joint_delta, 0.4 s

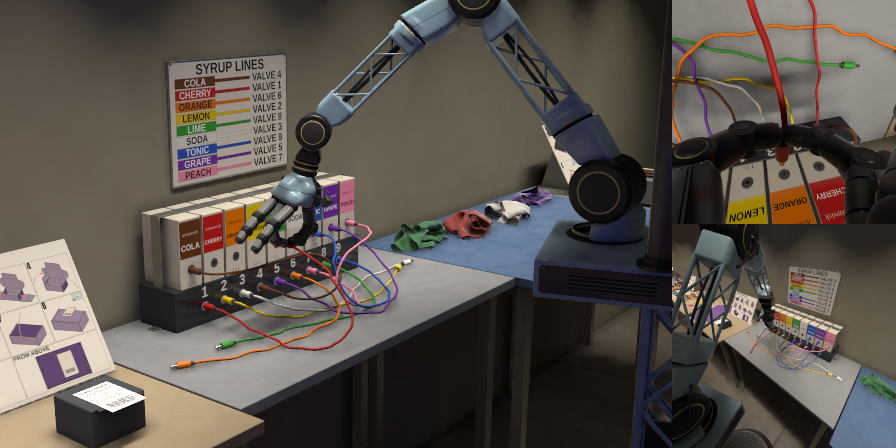R joints 12 34 22 105 -14 31 -46, 767 87 201, 22 11 -97, 43 88 20, 0, tips 0 -14 158, 30 114 165, 0 10 160, -30 115 165. Torso joints 583. Base. Camera -78 2043 781, 34 -91 -24, -94 -35 0

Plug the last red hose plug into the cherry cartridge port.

R475611520364482550444499t500503498i500501500m500494497r500500500 B500500500
